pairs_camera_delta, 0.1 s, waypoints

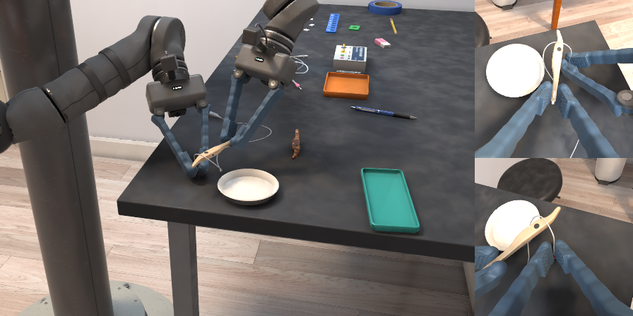R -68 16 940, 28 92 -27, -94 21 -26, 2. L -6 -32 954, -40 92 -4, -77 -31 56, 6. Camera 487, 0 -88 -48

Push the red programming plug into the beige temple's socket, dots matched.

R: position x=-5 y=-18 z=-7 rotation rx=+1.4 ry=-10.9 rz=-5.1 grip=-2 | L: position x=+0 y=+1 z=+0 rotation rx=-0.5 ry=-0.3 rz=+0.3 grip=-6
